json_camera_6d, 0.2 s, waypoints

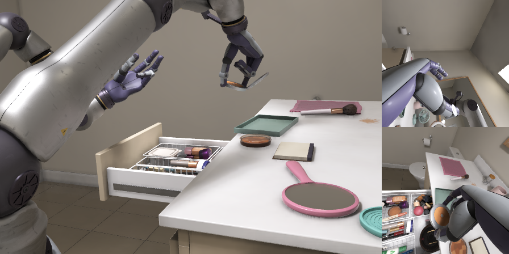R 123 -122 1010, -22 93 28, 83 2 56, 34, tips 16 11 137, 26 92 138, 6 32 79, -11 27 71. L -124 -194 1021, 64 -58 -51, -49 20 -85, 85, tips 17 0 137, 27 -102 138, 6 -102 138, -11 -30 88. Camera 427, -4 -97 -23
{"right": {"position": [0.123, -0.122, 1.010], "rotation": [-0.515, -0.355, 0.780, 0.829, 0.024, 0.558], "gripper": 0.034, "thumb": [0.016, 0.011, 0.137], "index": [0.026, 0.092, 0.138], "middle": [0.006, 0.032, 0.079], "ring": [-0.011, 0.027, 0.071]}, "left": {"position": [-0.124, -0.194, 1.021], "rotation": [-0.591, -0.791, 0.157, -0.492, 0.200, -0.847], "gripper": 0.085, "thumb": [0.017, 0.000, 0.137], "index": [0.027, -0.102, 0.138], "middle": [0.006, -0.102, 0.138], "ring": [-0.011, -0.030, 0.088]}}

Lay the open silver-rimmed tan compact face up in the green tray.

{"right": {"position": [0.150, -0.106, 1.019], "rotation": [-0.615, -0.274, 0.739, 0.781, -0.081, 0.620], "gripper": 0.019, "thumb": [0.017, 0.021, 0.136], "index": [0.025, 0.081, 0.137], "middle": [0.005, 0.032, 0.079], "ring": [-0.011, 0.027, 0.071]}, "left": {"position": [-0.124, -0.194, 1.022], "rotation": [-0.591, -0.791, 0.157, -0.492, 0.199, -0.847], "gripper": 0.086, "thumb": [0.017, 0.000, 0.137], "index": [0.027, -0.102, 0.138], "middle": [0.005, -0.103, 0.138], "ring": [-0.011, -0.031, 0.087]}}
